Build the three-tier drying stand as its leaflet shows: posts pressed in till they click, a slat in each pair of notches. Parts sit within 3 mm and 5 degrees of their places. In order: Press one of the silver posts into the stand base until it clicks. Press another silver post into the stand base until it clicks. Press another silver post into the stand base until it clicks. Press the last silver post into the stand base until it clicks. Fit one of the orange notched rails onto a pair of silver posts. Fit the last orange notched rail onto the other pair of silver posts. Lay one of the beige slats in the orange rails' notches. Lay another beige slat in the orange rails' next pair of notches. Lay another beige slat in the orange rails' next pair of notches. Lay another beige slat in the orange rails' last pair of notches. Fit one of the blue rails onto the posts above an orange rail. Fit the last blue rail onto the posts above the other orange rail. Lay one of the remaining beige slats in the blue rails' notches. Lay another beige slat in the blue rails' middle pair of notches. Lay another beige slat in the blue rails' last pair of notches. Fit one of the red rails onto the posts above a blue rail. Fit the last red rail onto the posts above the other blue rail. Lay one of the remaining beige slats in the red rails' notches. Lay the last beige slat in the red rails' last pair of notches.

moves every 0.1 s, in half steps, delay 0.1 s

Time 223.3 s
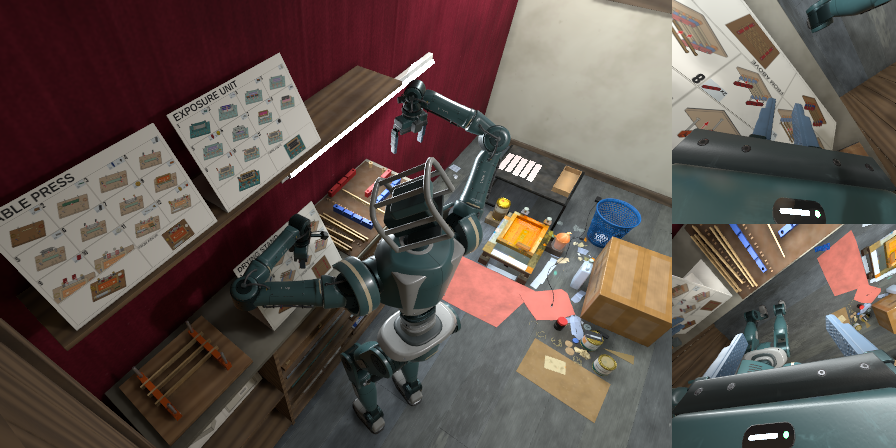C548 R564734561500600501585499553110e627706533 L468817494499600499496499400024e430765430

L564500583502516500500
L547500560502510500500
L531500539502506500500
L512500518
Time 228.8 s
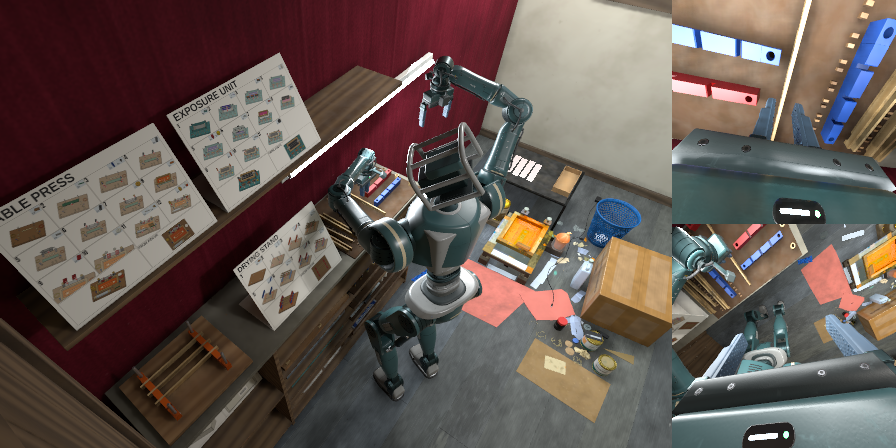C548 R594734601500600501585499552110e658706572 L530840607500600500437500423024e501776539

L500558500
L500540500
L500524500
L500510500
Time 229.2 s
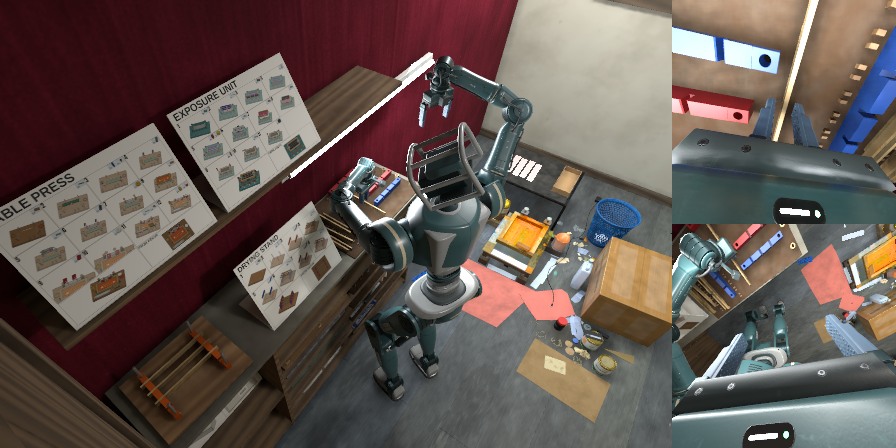C548 R594734601500600501585499552110e658706572 L530851608500600500437500423024e503782539

L502504500
hold
L500500500500502498476
hold
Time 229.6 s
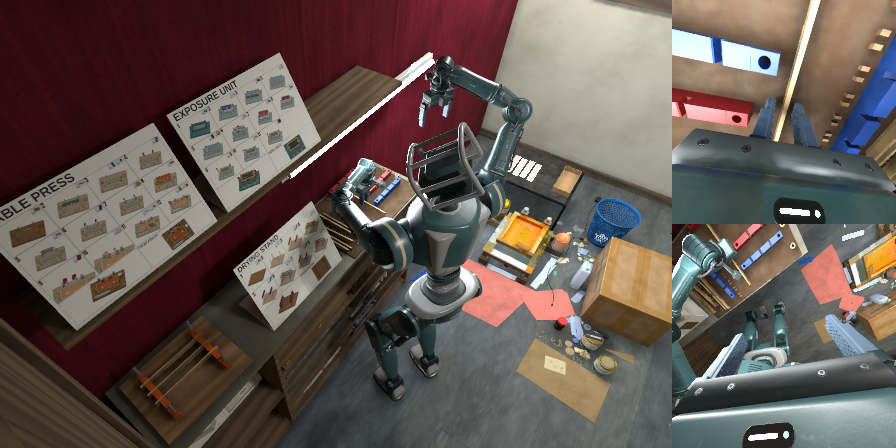C548 R594734601500600501585499552110e658706572 L530852607500600500436500423024e504783539

L498500500500500500500
hold
hold
hold
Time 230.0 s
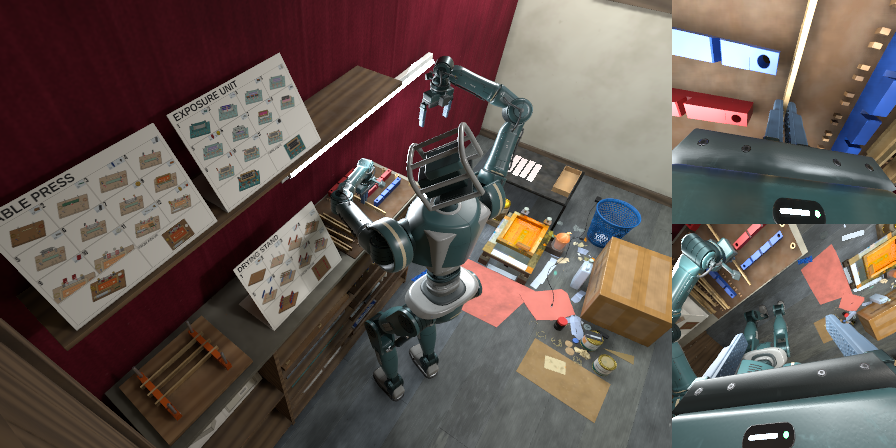C548 R594734601500600501585499552110e658706572 L530852608500600500436500423004e503783539

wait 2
L500484500
L502466498
L502448489
L502442481500496500500
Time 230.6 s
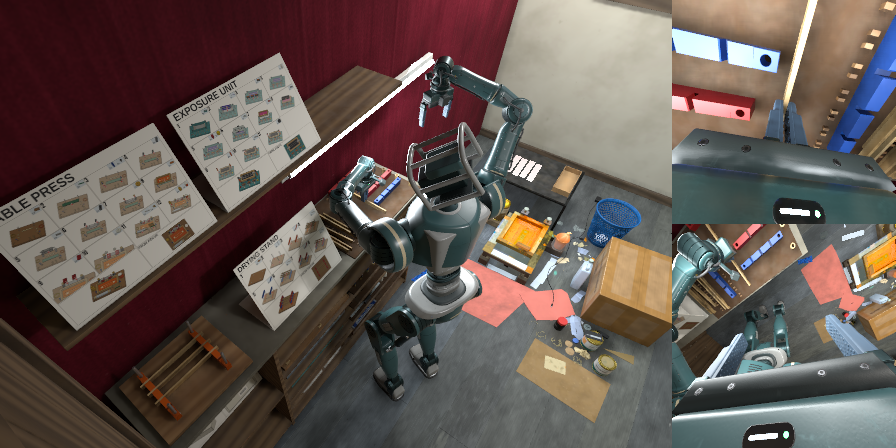C548 R594734601500600501585500552110e658706572 L530847607500600500436500423004e503781539

L501448477500482500500
L503458475500466500500
L503462465500454500500
L502458454500448500500
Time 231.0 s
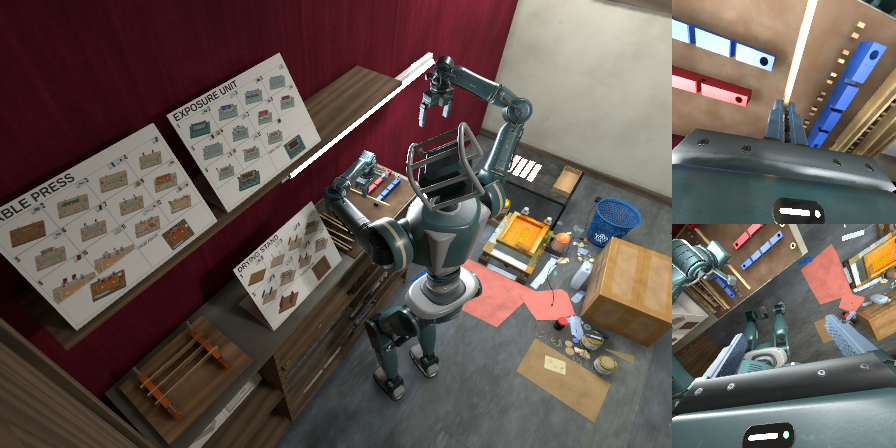C548 R594734601500600501585500552110e658706572 L530837602500600501450500413004e497776536

L505456448498444500500
L505456446498444500500
L507456445500442500500
L504456444500442500500
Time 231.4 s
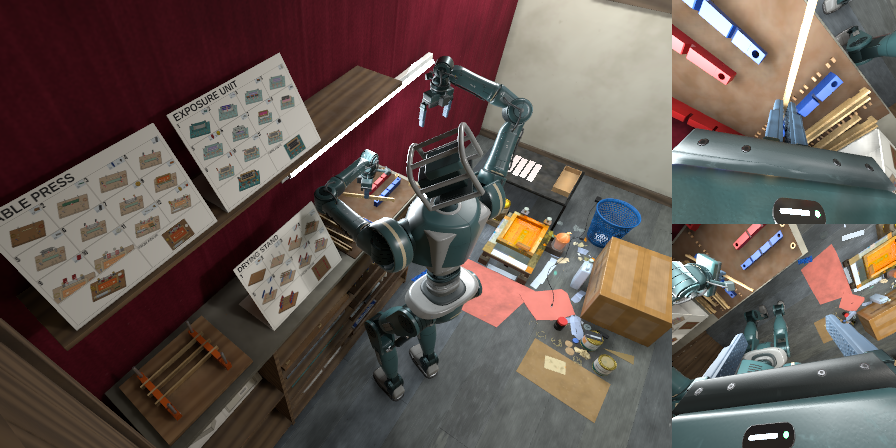C548 R594734601500600501585500552110e658706572 L532827591500600501488501401004e489771531

L504454444498444498500
L504456444498444498500
L500460443500444500500
L492464436500446500500
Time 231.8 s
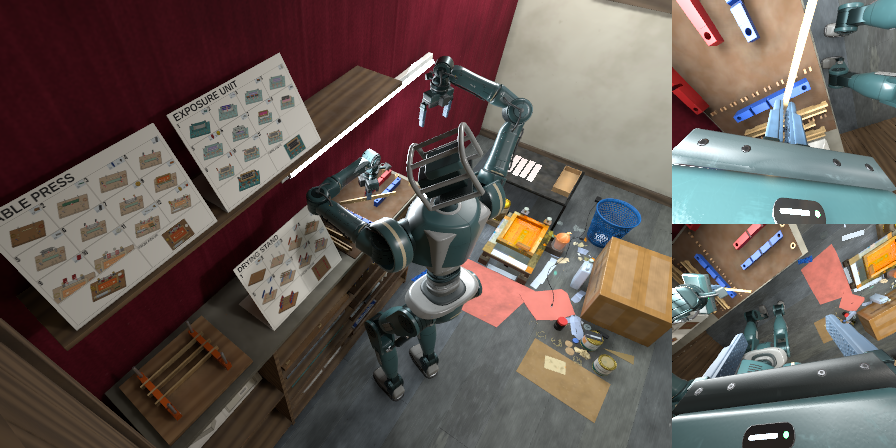C548 R594734601500600501585500552110e658706572 L533818579500600501529501404004e482767525

L475468424498452500500
L458474411498462500500
L441482400500480500500
L428490393e438494385
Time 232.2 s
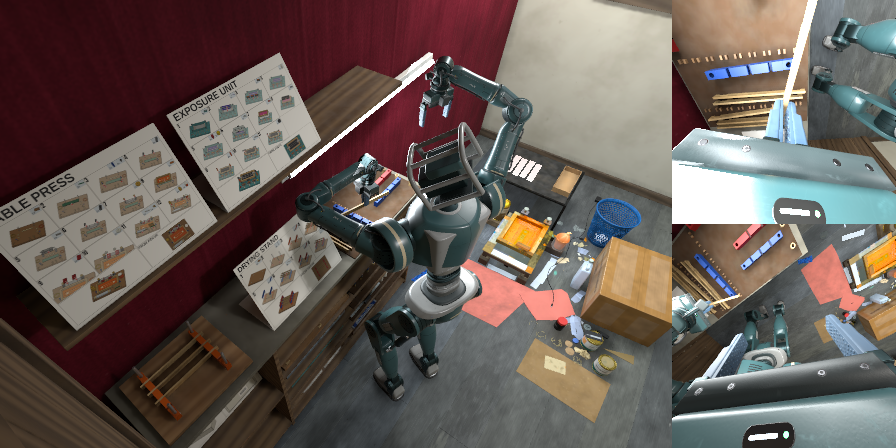C548 R594734601500600500585500552110e658706572 L526811562500600501557501418004e473764514

L421496392
L419500393
L418500395496500501500
L415500394
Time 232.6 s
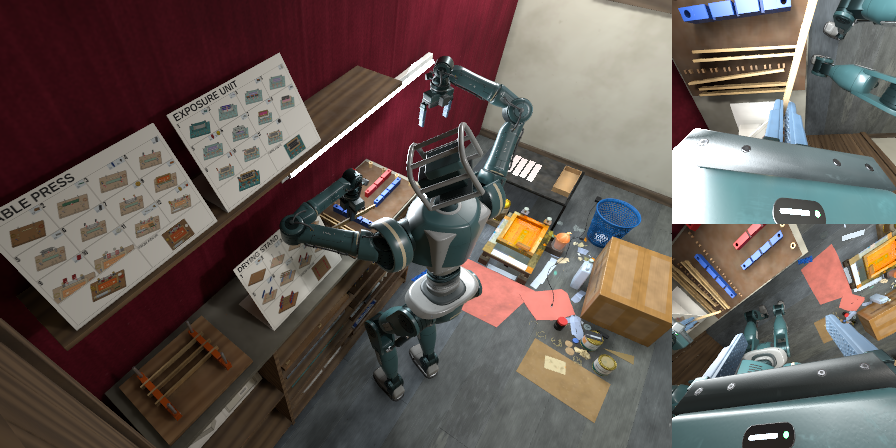C548 R594734601500600501585500552110e658706572 L510810540500600501558501419004e462764488

L415502394
L418502397
L429500409
L440500423
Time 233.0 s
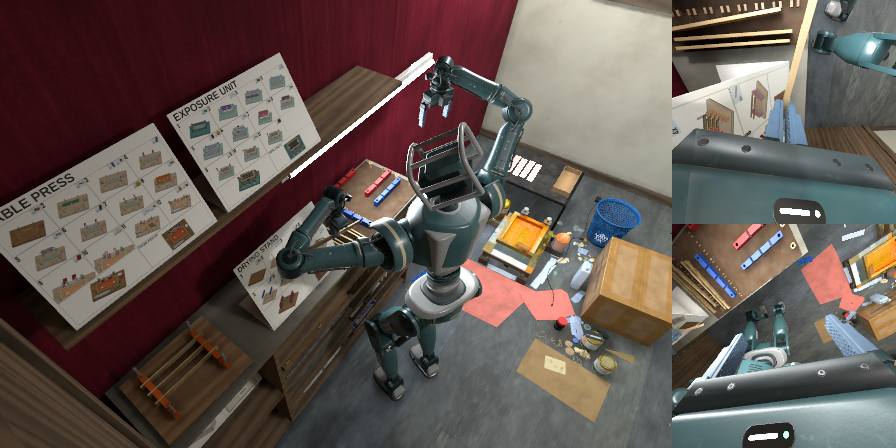C548 R594734601500600501585500552110e658706572 L493810518500600501558501419004e461766455

L458502446
L470502466
L484500485500500500500
hold
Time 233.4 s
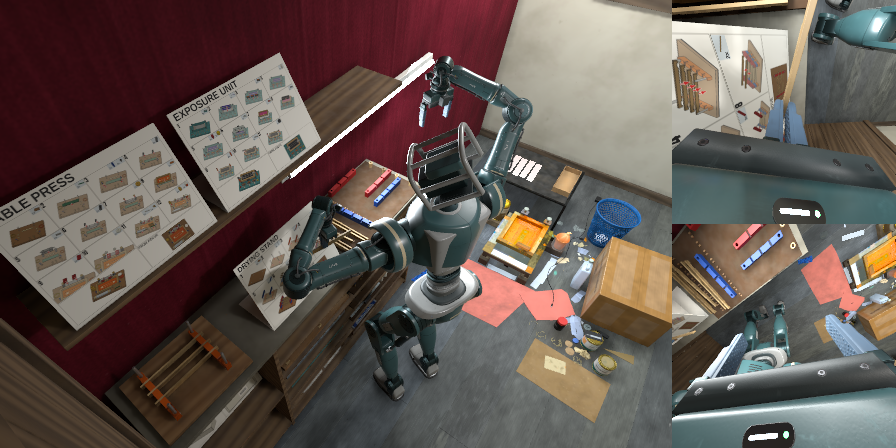C548 R594734601500600501585500552110e658706572 L485811508500600500558500419004e467767436

hold
L500500500
hold
B499503500
B497508500
B495514500
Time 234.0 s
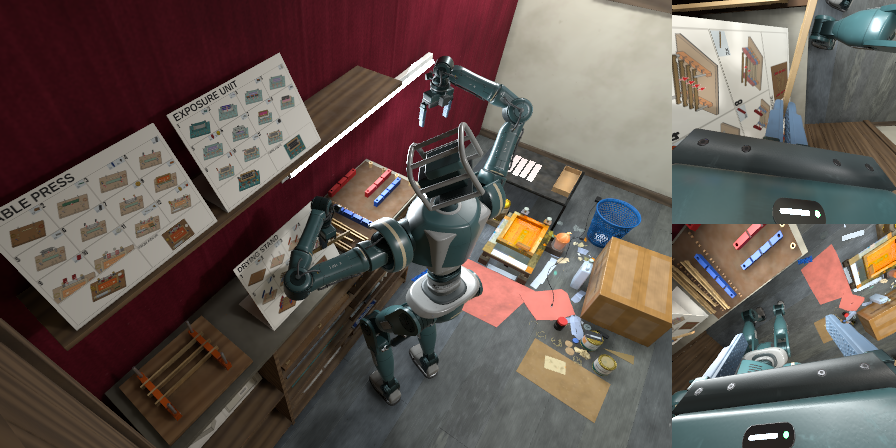C548 R594734601500600501585500552110e658706572 L485810507500600500558500419004e468767435

B494520500
B492525500
B490528500
B489531500
